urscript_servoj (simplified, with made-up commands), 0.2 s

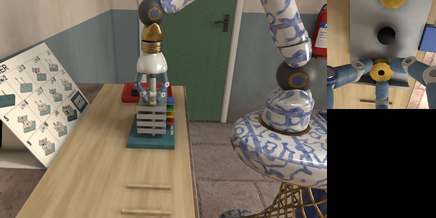R joints 17 20 28 102 -11 60 -142, 497 45 160, 0 0 -100, -92 38 0, 26, tips 0 -21 147, 18 10 147, -17 11 146. Torso joints 526. Base. Camera 440 758 487, 3 -89 -45, -100 -4 2
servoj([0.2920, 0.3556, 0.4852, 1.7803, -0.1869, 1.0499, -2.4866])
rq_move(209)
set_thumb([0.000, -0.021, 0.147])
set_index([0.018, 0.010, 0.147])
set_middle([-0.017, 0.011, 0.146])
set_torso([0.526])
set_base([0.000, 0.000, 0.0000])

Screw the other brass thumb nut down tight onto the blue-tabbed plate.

servoj([0.2173, 0.3440, 0.3899, 1.7839, -0.1484, 1.0410, -2.0143])
rq_move(239)
set_thumb([0.000, -0.010, 0.142])
set_index([0.008, 0.004, 0.142])
set_middle([-0.008, 0.004, 0.141])
set_base([0.000, 0.000, 0.0002])
